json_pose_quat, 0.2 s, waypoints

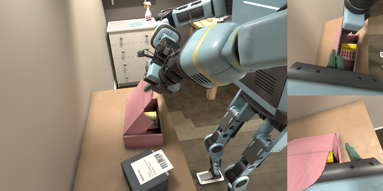R 476 -159 141, 55 -6 -83, -11 -99 -1, 64. L 476 -33 218, 39 -59 -71, -81 16 -57, 2. Base. Camera 584 481 579, -14 -79 -60, -97 22 -6
{"right": {"position": [0.476, -0.159, 0.141], "rotation": [0.013, 0.955, -0.056, 0.290], "gripper": 0.064}, "left": {"position": [0.476, -0.033, 0.218], "rotation": [0.010, 0.525, -0.760, 0.383], "gripper": 0.002}, "base": [0.000, 0.000, 0.000]}

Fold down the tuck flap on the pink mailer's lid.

{"right": {"position": [0.475, -0.171, 0.141], "rotation": [0.000, 0.956, -0.062, 0.288]}, "left": {"position": [0.480, -0.025, 0.217], "rotation": [0.004, 0.525, -0.758, 0.386], "gripper": 0.000}}
